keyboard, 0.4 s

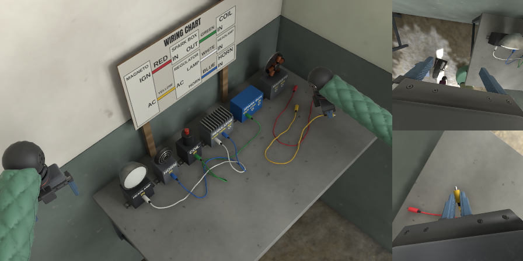R 460 1234 1023, 35 94 0, 2 0 -100, 12. L -430 936 498, 0 100 0, 80 0 60, 110. Base. Camera 1288, -4 79 61, 100 6 0

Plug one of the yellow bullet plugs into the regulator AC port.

R> a29 r81 s6 q24 x12
